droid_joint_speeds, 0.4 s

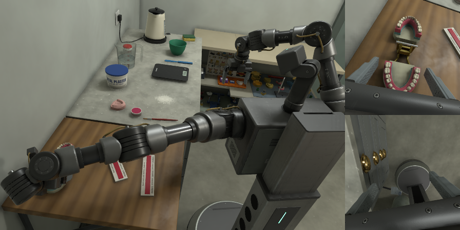R joints 149 -14 -130 90 -28 57 -154, 453 60 120, 0 0 -100, 0 -100 0, 110. L joints 65 121 -119 25 -24 101 46, -58 861 38, 71 -10 -69, -13 -99 0, 99. Torso joints 570. Base. Camera -655 600 774, 77 -16 -61, -13 -99 10

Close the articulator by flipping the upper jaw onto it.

[0.00, 0.00, 0.00, 0.01, 0.00, -0.01, 0.00, 0.00, 0.09, 0.01, -0.04, 0.08, 0.05, -0.10, 0.02, 0.10, 0.003, 0.000, 0.000, 0.000]
